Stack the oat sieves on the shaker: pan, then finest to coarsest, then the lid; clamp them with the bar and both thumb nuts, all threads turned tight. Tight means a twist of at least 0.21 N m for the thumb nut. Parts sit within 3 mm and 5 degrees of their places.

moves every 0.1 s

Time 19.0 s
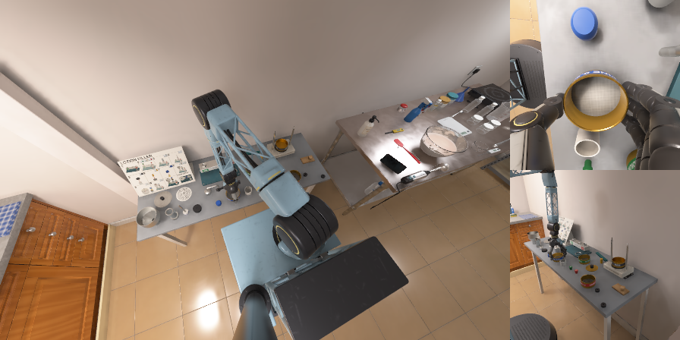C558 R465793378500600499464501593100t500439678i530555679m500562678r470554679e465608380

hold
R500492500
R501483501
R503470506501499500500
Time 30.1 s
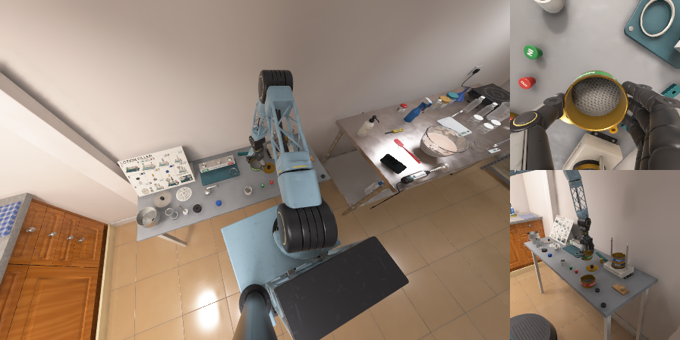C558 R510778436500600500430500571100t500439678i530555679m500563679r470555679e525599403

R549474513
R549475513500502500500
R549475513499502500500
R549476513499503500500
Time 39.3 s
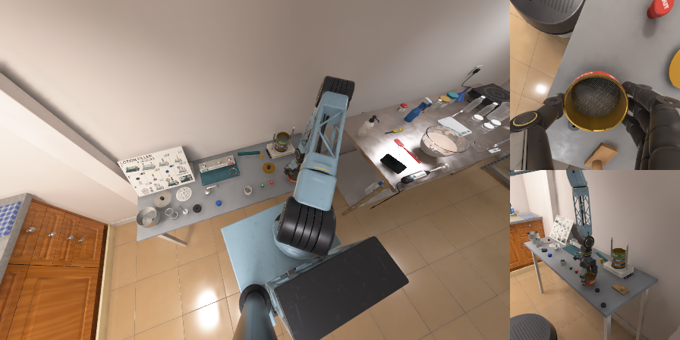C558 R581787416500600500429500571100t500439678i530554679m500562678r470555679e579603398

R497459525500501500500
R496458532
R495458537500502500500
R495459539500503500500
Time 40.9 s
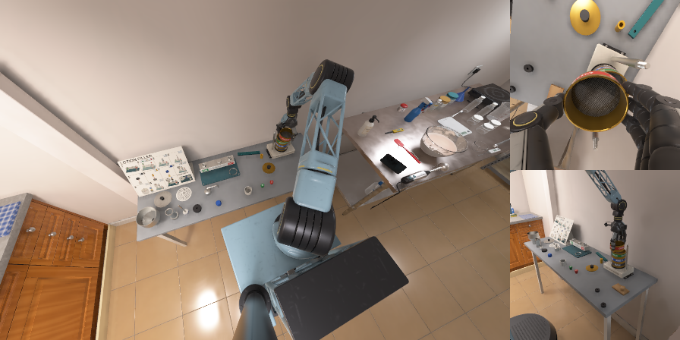C558 R563743480500600499436500577100t500439678i530554679m500562678r470555679e570593398

R490506517501492500500
R495503510501495500500
R499501504501497500500
hold
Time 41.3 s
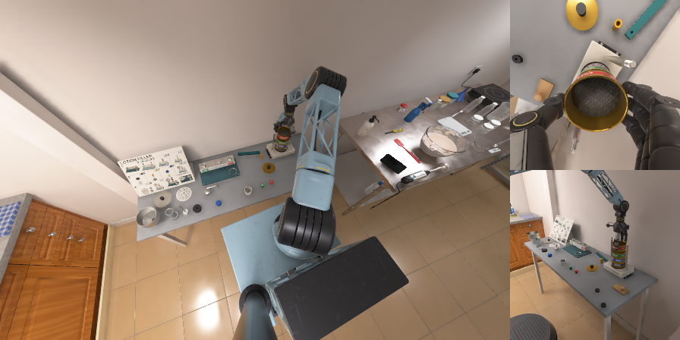C558 R560746486500600500429500571100t500439678i530554679m500562678r470555679e569599400

hold
R500499499
hold
hold
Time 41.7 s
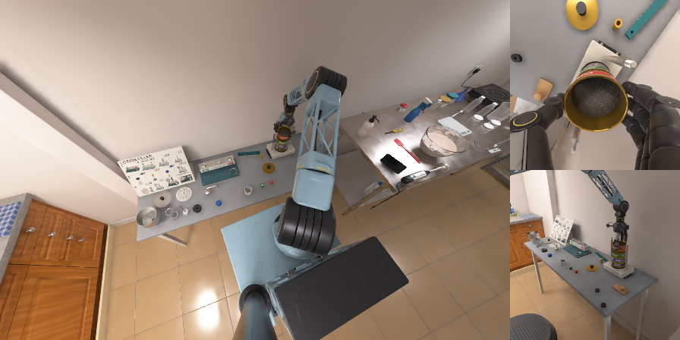C558 R561746486500600500429500570100t500439678i530554679m500562678r470555679e569598400

hold
R500502500
R500505500
R500508500
R500509500
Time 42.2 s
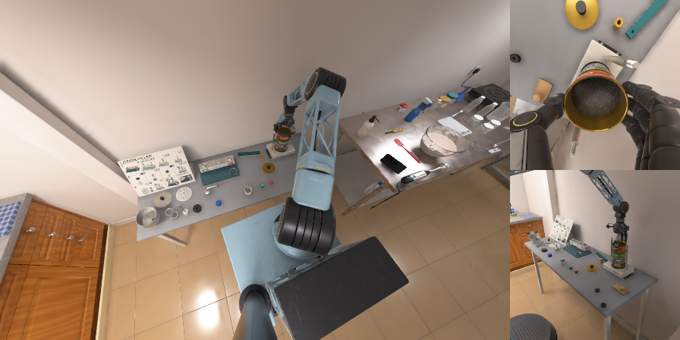C558 R561748486500600500429500571100t500439678i530554679m500562678r470555679e569600400

R500510500
R499509500e503508501
R499505500
hold
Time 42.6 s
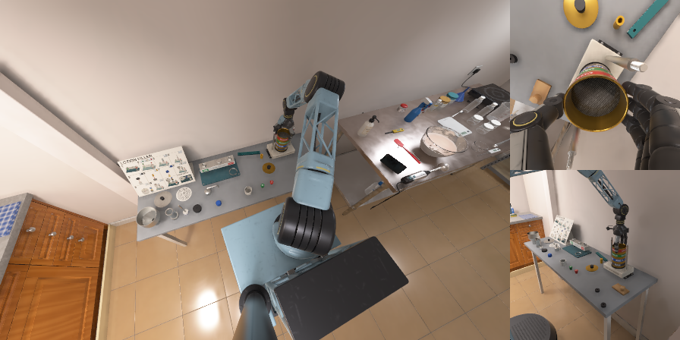C558 R560751486500600500429500571100t500439678i530554679m500562678r470555679e569603401

R500501499
hold
Rt500510500i500495500m500493500r500495500
Rt500503500i500498500m500498500r500498500
R500500500t500499500i500501500m500501500r500501500
R500499500
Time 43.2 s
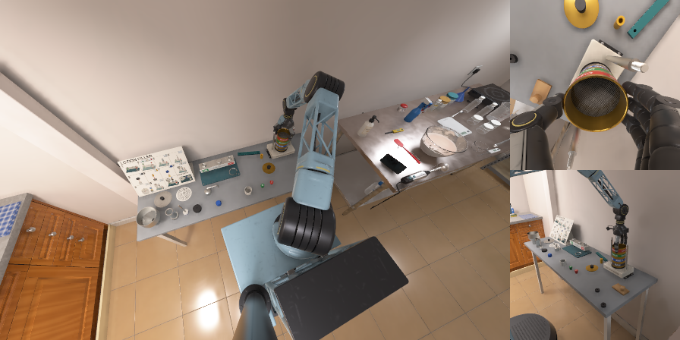C558 R561751486500600500429500571103t500437677i530555679m500563678r470556679e569603401

R500497500i500501500m500501500r500501500
R500490500t500499500i500501500m500501500r500501500
R500482500t500497500i500504500m500503500r500504500
R500478500t500493500i500509500m500507500r500510500
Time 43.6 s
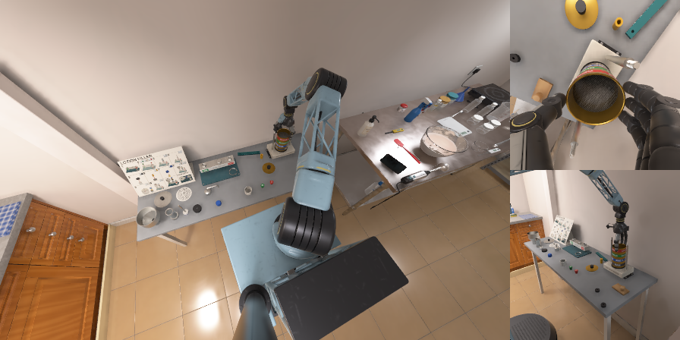C558 R561746486500600501429500571107t500436678i530558679m500565678r470558679e570600400

R500480499t500490499i500513500m500509500r500513500
R500488500i500512499m500508500r500511499
R500495500m500504500
Rt500497499m500501500r500503499
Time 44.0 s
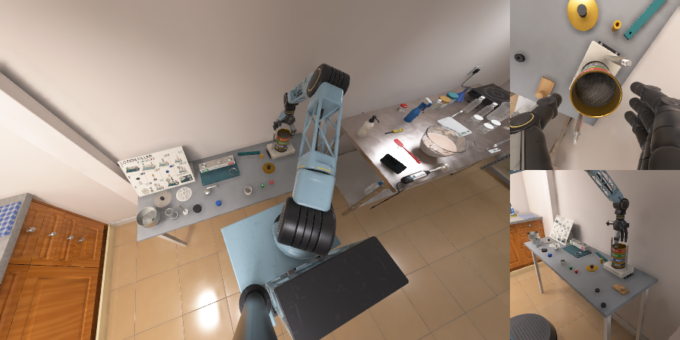C558 R561742486500600501429500570123t500428677i530570678m500574678r470570678e570596399

Rm500499500
R498499500t500505499i500498500r500499500
R492497498t500509500i500494500m500496500r500495500
R483494495500501500500t500511500i500491500m500492500r500492500
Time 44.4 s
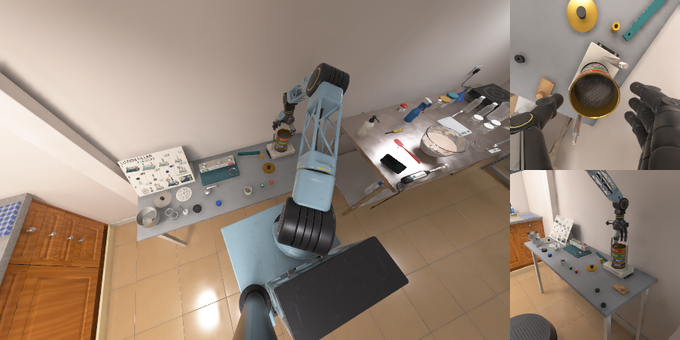C558 R558741485500600500429500571116t500433676i530567678m500571678r470568678e569595399

R471491488500502500500i500489500m500490500r500489500
R462491481t500506500i500489500m500489500r500489500
R458500475i500488500m500489500r500488500
R460512472t500504500i500488500m500488500r500488500
